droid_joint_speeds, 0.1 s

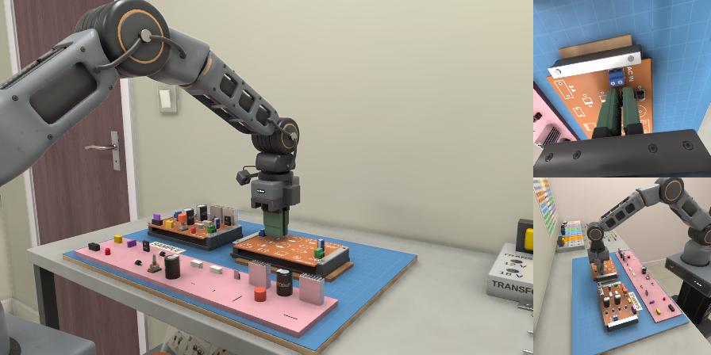R joints 16 45 77 0 59 -96, 591 -150 62, 0 0 -100, 98 -18 0, 7. Torso joints 493. Base. Camera -141 -496 306, 88 44 -17, 44 -90 -1

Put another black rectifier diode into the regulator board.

[0.00, 0.07, 0.01, 0.00, -0.07, 0.00, 1.00, 0.000, 0.000, 0.000, 0.00]
